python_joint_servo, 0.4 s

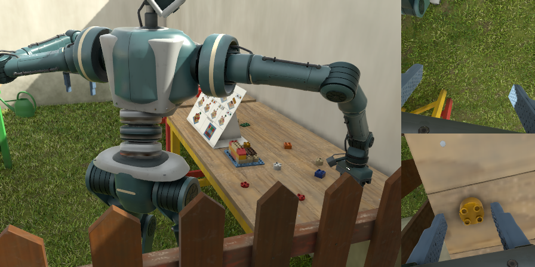R joints 80 98 -127 82 -78 43 -152, 215 -632 35, 1 1 -100, 76 65 1, 56. L joints 109 120 -96 139 92 -105 19, 199 431 283, 0 0 -100, -1 100 0, 110. Torso joints 409. Base. Camera -900 -515 653, 87 33 -37, 36 -93 2
right.servo_j([1.404, 1.704, -2.224, 1.423, -1.369, 0.758, -2.658])
right.gripper.move(0.056)
left.servo_j([1.910, 2.103, -1.676, 2.420, 1.598, -1.826, 0.337])
left.gripper.move(0.110)
torso.move(0.409)
base.move(0.000, 0.000, 0.000)

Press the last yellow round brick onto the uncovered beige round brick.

right.servo_j([1.332, 1.651, -2.229, 1.388, -1.312, 0.693, -2.673])
left.servo_j([1.910, 2.102, -1.676, 2.420, 1.598, -1.826, 0.338])
